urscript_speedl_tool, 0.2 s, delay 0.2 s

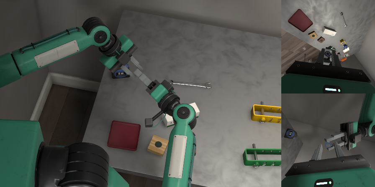R 57 1227 899, -65 2 76, -34 -90 -27, 40. L 41 1223 914, 59 80 -9, 67 -43 60, 23. Camera 1525, 4 83 56, 100 -5 0

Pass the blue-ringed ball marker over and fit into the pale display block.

speedl(in_tool([0.000, -0.002, -0.072, 0.00, 0.00, 0.00]), a=5) # right
rq_move(161) # right
speedl(in_tool([0.000, 0.000, 0.000, 0.00, 0.00, 0.00]), a=5) # left
rq_move(205) # left
